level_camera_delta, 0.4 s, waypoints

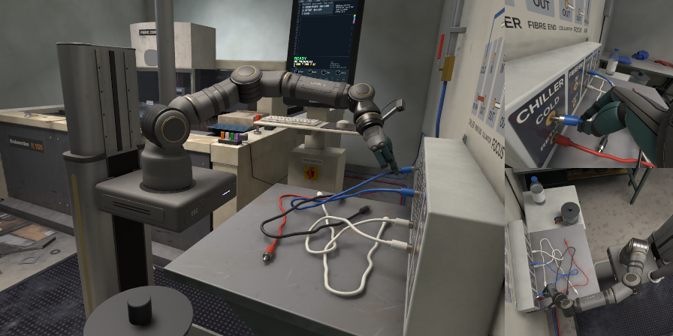R 330 210 720, 50 82 -29, -51 1 -86, 0, tips 11 29 105, 15 43 106, 6 38 55. Base. Camera 318, 1 28 96, 100 -3 0

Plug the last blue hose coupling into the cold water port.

R503496505500500500501t503513496i501490496m500500500 B500500500
